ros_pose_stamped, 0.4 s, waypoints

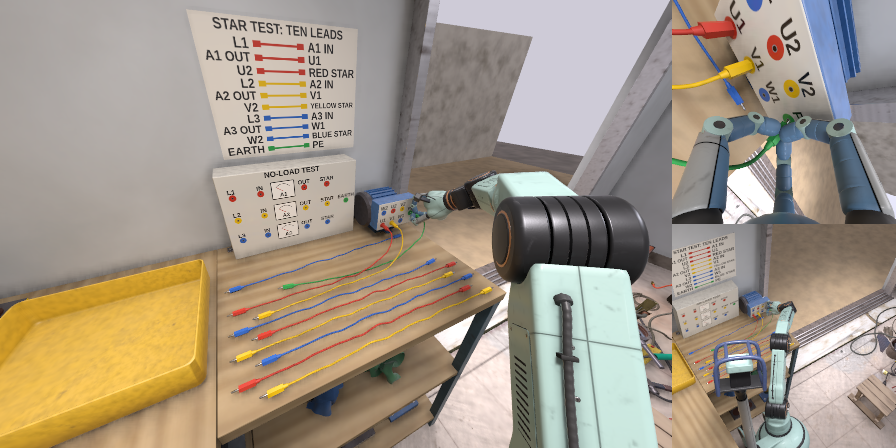R 623 -357 942, 78 10 -62, 43 -79 43, 5, tips 0 -13 133, 3 2 128, -13 7 133. Base. Head -24 30. Camera 100 173 1307, 79 -35 -51, -41 -91 0
pose: {position: {x: 0.6234, y: -0.3566, z: 0.9420}, orientation: {x: 0.845, y: 0.307, z: 0.426, w: 0.098}}
gripper: {position: 0.0045}
thumb: {thumb_x: 0.0000, thumb_y: -0.0130, thumb_z: 0.1329}
index: {index_x: 0.0029, index_y: 0.0015, index_z: 0.1281}
middle: {middle_x: -0.0127, middle_y: 0.0070, middle_z: 0.1329}
base: {forward: 0.0000, left: 0.0000, turn_left: 0.000}
head: {pan: -0.420, tilt: 0.532}

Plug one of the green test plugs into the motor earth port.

pose: {position: {x: 0.6265, y: -0.3550, z: 0.9421}, orientation: {x: 0.839, y: 0.304, z: 0.440, w: 0.101}}
gripper: {position: 0.0000}
thumb: {thumb_x: 0.0000, thumb_y: -0.0010, thumb_z: 0.1239}
index: {index_x: -0.0031, index_y: -0.0025, index_z: 0.1241}
middle: {middle_x: 0.0025, middle_y: -0.0017, middle_z: 0.1209}
base: {forward: 0.0002, left: 0.0000, turn_left: 0.000}
head: {pan: -0.419, tilt: 0.532}
